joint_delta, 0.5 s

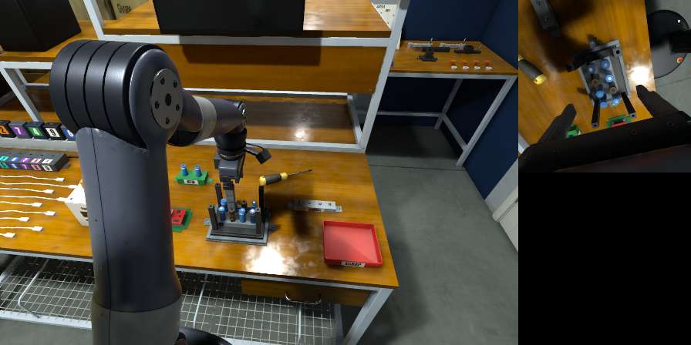R joints 6 32 87 0 61 -97, 502 -44 164, -1 1 -100, -100 -1 1, 104. Torso joints 575. Base. Camera -9 -187 710, 72 11 -68, 13 -99 -3

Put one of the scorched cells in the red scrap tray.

R489503534500464511446 B500500500
